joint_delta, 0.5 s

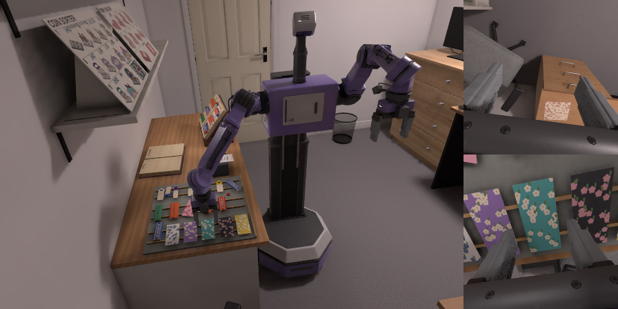R joints 117 9 -36 80 54 -56 -40, 504 -510 66, 0 0 -100, -2 100 0, 66. L joints 144 -4 15 54 30 -109 49, 589 139 410, 0 0 -100, 0 100 0, 94. Torso joints 739. Base. Camera 1396 -439 884, -86 5 -51, 11 99 -8

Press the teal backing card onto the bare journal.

R468503502483519511488496 L498499500497501498501500
